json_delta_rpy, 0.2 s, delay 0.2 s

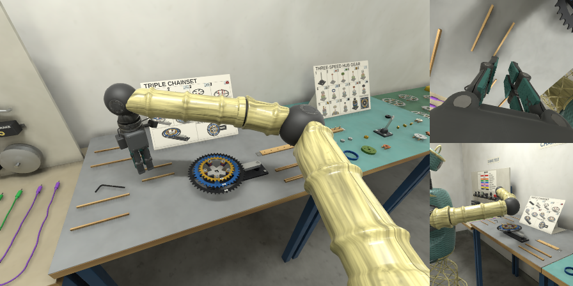R 592 273 953, 1 -1 -100, -77 -63 0, 24. Base. Camera 138 5 1385, 81 5 -59, 6 -100 0

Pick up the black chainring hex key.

{"arm": {"position": {"x": -2.7, "y": 22.0, "z": 0.6}, "rotation": {"roll": -0.2, "pitch": 0.1, "yaw": 19.2}, "grip": 0.23}}
